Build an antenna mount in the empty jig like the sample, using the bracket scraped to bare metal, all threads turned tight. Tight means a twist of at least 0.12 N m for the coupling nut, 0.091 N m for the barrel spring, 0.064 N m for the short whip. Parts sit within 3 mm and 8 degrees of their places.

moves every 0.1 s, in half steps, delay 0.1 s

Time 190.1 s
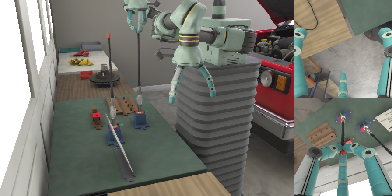C521 R489533563500600500432500427004t500490646i508505646m490505646e482504626 L531569446500600500464500593142t500582647i571459647m429459647e517525513

R501500502500462500500t500498500i502501500m499501500
R503500501500428500500t500497500i502501500m498501500
R502498503500396500500
R502496503500374500500
R503496505500370500500i502501500m500501500
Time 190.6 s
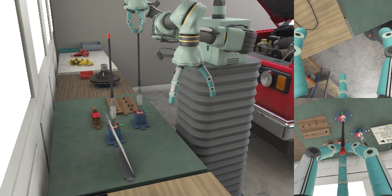C521 R489533563500600501478501402011t500486646i511506646m488506646e483502627 L531569446500600500464500593142t500582647i571459647m429459647e517525513

R504496502500368500500
R504496502500368500500
R503498501499368498500
R502498503499368498500
R502498503500368500500t500499500m499500500e505490504
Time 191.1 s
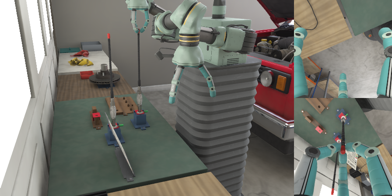C521 R489533563500600501567501425012t500486646i512507646m488507646e485497629 L531569446500600500464500593142t500582647i571459647m429459647e517525513

R502496503498368501500
R504498502500368500500
R504498502500368500500
R504498502500368500500
R501498502500368500500
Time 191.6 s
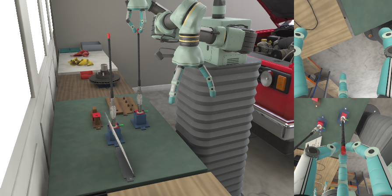C521 R489533563500600500598500522013t500485646i513507646m487507646e487494630 L531569446500600500464500593142t500582647i571459647m429459647e517525513

R501498502500368500500
R502498503500368500500
R504498502499368498500
R502498503499368498500
R501496502499368498500
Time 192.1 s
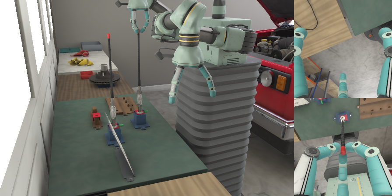C521 R489533563500600500529500596013t500485646i513507646m487507646e489490631 L531569446500600500464500593142t500582647i571459647m429459647e517525513

R501498502498368501500
R504498502498366501500e501500497
R504498502500366500500
R504498502500368500500
R501498502500368500500
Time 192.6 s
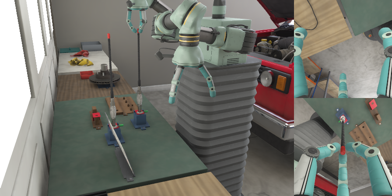C521 R489533563500600500423500564013t500485646i513507646m487507646e491489632 L531569446500600500464500593142t500582647i571459647m429459647e517525513

R502498503500368500500
R502496503500368500500
R504498502500368500500
R503498501500376500500
R503498501500414500500
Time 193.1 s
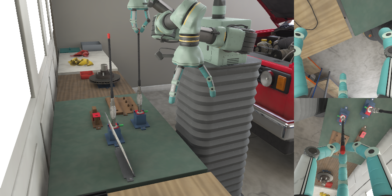C521 R489533563500600500403500475013t500485646i513507646m487507646e492487632 L531569446500600500464500593142t500582647i571459647m429459647e517525513

hold
hold
R502498503500498500500
hold
hold
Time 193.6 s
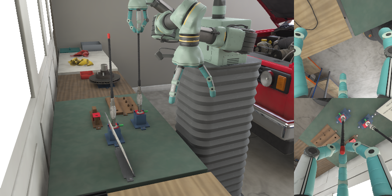C521 R489533563500600500420500440013t500485646i513507646m487507646e492487632 L531569446500600500464500593142t500582647i571459647m429459647e517525513

R502498503500504500500t500503500i497498500m503499500
R504498502500510500500t500504500i496498500m504498500
R504498502500522500500t500504500i496498500
R503498501500540500500t500504500i495498500m504498500
R501498502500572500500t500502499i496498498m504498498
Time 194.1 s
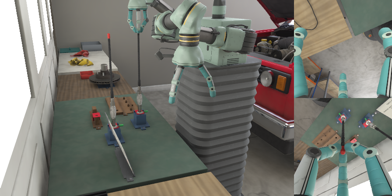C521 R489533563500600500415500448008t500488647i510506647m489506647e492487632 L531569446500600500464500593142t500582647i571459647m429459647e517525513

R501498502500604500500t500508496i488493493m511493493
R502500503498624501500t500514491i481490486m518489487e489514498
R502498503498632501500t500515491i480490486m518488487
R504498502500632500500
R504496502500632500500
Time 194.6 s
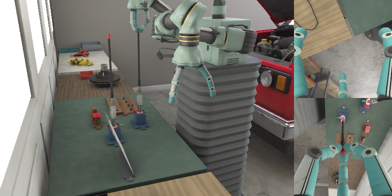C521 R489533563500600500405500532004t500489646i509504646m492506646e491488632 L531569446500600500464500593142t500582647i571459647m429459647e517525513

R504496502500632500500
R504496502500634500500
R504496502500634500500
R504496502500632500500
R504496502500632500500e490516492
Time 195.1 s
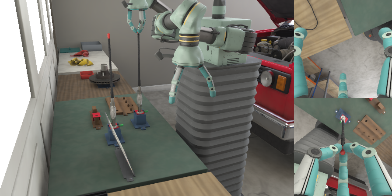C521 R489533563500600500482500598004t500489646i509504646m492506646e490490632 L531569446500600500464500593142t500582647i571459647m429459647e517525513

R502496503500632500500i480492487m517487487
R501496502501632502500
R501496502501632502500
R503496501500632500500
R504496502500634500500
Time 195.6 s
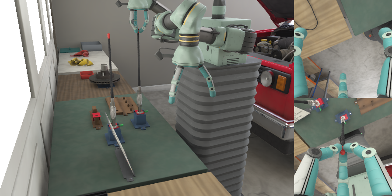C521 R489533563500600500576500564004t500489646i509504646m491506646e488493631 L531569446500600500464500593142t500582647i571459647m429459647e517525513

R504496502500634500500
R504496502500632500500e488520489
R504498502500632500500
R504496502500632500500m516486487
R504496502501632502500
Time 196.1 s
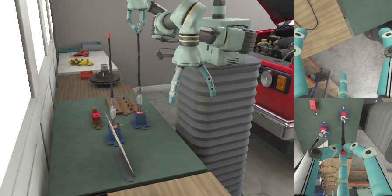C521 R489533563500600500597500475004t500489646i509504646m491506646e486496630 L531569446500600500464500593142t500582647i571459647m429459647e517525513

R504496502500632500500
R504496502500632500500
R501498502500632500500
R501496502500632500500e489524486
R502496503500634500500
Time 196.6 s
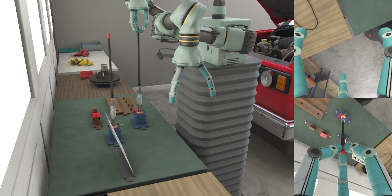C521 R489533563500600500515500401004t500489646i509504646m491505646e484501628 L531569446500600500464500593142t500582647i571459647m429459647e517525513

R504496502500634500500
R504496502500624500500
R504496502500584500500e492522484
R504496502500540500500
hold
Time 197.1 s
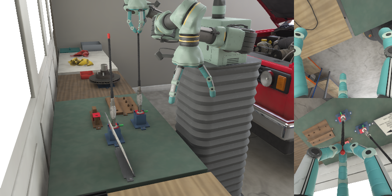C521 R489533563500600500433500426004t500489646i509504646m491505646e481506625 L531569446500600500464500593142t500582647i571459647m429459647e517525513

hold
R502496503500500500500
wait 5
R502494503500496500500t500507496i489496494m508493494
R502494503500490500500t500501500i499500500m501500500
R504496502500478500500t500499500i501501500m499501500
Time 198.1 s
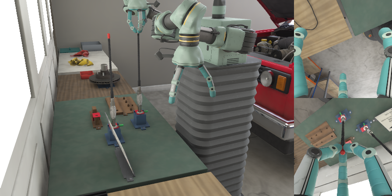C521 R489533563500600500432501427005t500489646i509504646m491505646e482505625 L531569446500600500464500593142t500582647i571459647m429459647e517525513

R504496502500462500500t500498500i502501500m498501500
R504496502500428500500
R504496502500396500500
R503498501500376500500
R503498501500370500500
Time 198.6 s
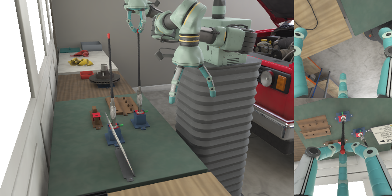C521 R489533563500600501478501402010t500486646i511506646m488506646e483502627 L531569446500600500464500593142t500582647i571459647m429459647e517525513

R501498502500368500500t500501500
R502496503500368500500
R504498502499368498500i501501500
R504496502499368498500
R504498502500368500500e505490504
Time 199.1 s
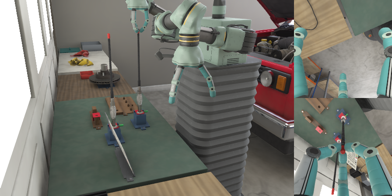C521 R489533563500600501574500433010t500487646i511506646m488506646e486496629 L531569446500600500464500593142t500582647i571459647m429459647e517525513

R502498503498368501500
R504498502500368500500t500499500i501501500m499501500
R501498502500368500500t500498500
R501498502500368500500
R502498503500368500500
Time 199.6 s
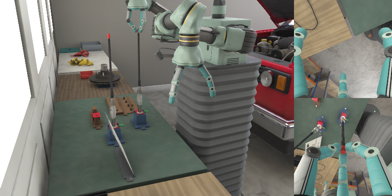C521 R489533563500600500595500532012t500486646i513507646m488507646e488493630 L531569446500600500464500593142t500582647i571459647m429459647e517525513

R504496502498366501500
R504496502500366500500
R504498502499368498500
R501498502500368500500
R501498502500368500500
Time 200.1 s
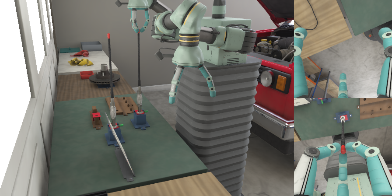C521 R489533563500600500519500598013t500485646i513507646m487507646e490490632 L531569446500600500464500593142t500582647i571459647m429459647e517525513

R501498502500368500500e501500497
R504498502499368498500
R504498502499368498500
R502498503500368500500
R502498503498368501500
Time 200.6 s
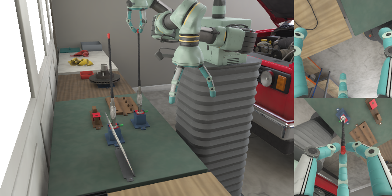C521 R489533563501600500423500564013t500485646i513507646m487507646e491488632 L531569446500600500464500593142t500582647i571459647m429459647e517525513

R504498502498368501500
R504498502500368500500
R501498502500368500500
R501498502500374500500
R501498502500414500500
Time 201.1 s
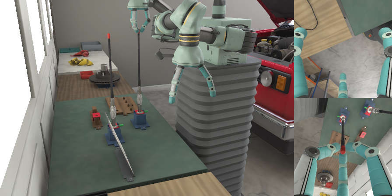C521 R489533563500600500403500475013t500485646i513507646m487507646e492487632 L531569446500600500464500593142t500582647i571459647m429459647e517525513

R504496502500458500500
hold
hold
hold
hold
hold
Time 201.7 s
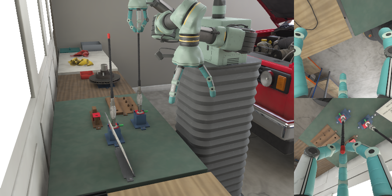C521 R489532563500600500420500440013t500485646i513507646m487507646e492486632 L531569446500600500464500593142t500582647i571459647m429459647e517525513

R501500502
hold
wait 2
R504498502500504500500t500503500i497498500m503498500
R504498502500510500500t500504500i496498500
R504498502500522500500i496498500m504498500
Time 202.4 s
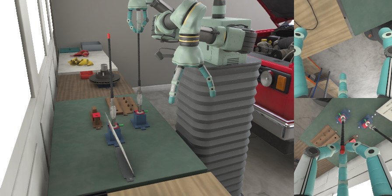C521 R489533563500600500419500442011t500487646i512507647m488507646e492487632 L531569446500600500464500593142t500582647i571459647m429459647e517525513

R504498502500538500500t500504500i496498500m504498500
R502498503500572500500t500502499i496498498m504498498
R501500502500604500500t500508496i488493493m511493493
R501500502500626500500t500514491i481490486m517488487
R503498501500632500500t500515491i480490486m518488487e491514494
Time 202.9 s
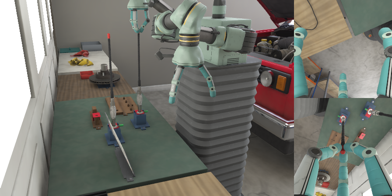C521 R489533563501600500400501501005t500489646i510504646m492506646e491487632 L531569446500600500464500593142t500582647i571459647m429459647e517525513

R504498502500632500500
R504498502500632500500i481491487
R502496503501632502500m517488487
R502498503501632502500i480492487
R504498502500632500500
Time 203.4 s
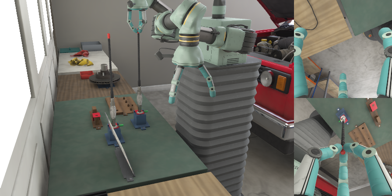C521 R489533563500600500443500582004t500490646i509504646m492506646e490489632 L531569446500600500464500593142t500582647i571459647m429459647e517525513

R504498502500634500500m516487488
R504498502500634500500e490516492
R502498503500632500500
R501498502500632500500
R501496502500632500500
